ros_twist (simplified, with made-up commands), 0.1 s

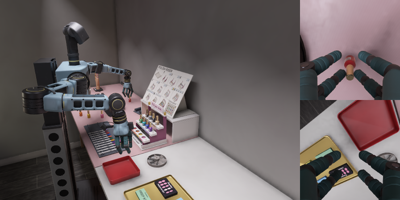R 265 -504 940, 12 -4 -99, 34 94 0, 28, tips 19 -22 131, 19 22 131, -19 22 131, -19 -22 131. L 453 598 822, 0 0 -100, 81 59 0, 26, tips 18 21 131, 19 -21 131, -19 -15 132, -19 15 132. Base. Camera 165 -1324 1458, 24 91 -33, 97 -26 -1

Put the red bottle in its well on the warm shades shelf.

right_twist: {linear: {x: 0.000, y: 0.000, z: 0.000}, angular: {x: 0.00, y: 0.00, z: 0.00}}
right_gripper: {position: 0.028}
right_thumb: {thumb_x: 0.000, thumb_y: 0.000, thumb_z: 0.000}
right_index: {index_x: 0.000, index_y: 0.000, index_z: 0.000}
right_middle: {middle_x: 0.000, middle_y: 0.000, middle_z: 0.000}
right_ring: {ring_x: 0.000, ring_y: 0.000, ring_z: 0.000}
left_twist: {linear: {x: 0.000, y: 0.000, z: 0.000}, angular: {x: 0.00, y: 0.00, z: 0.00}}
left_gripper: {position: 0.026}
left_thumb: {thumb_x: 0.000, thumb_y: 0.000, thumb_z: 0.000}
left_index: {index_x: 0.000, index_y: 0.000, index_z: 0.000}
left_middle: {middle_x: 0.000, middle_y: 0.022, middle_z: -0.008}
left_ring: {ring_x: 0.000, ring_y: -0.015, ring_z: 0.002}
cmd_vel: {linear: {x: 0.000, y: 0.000}, angular: {z: 0.00}}
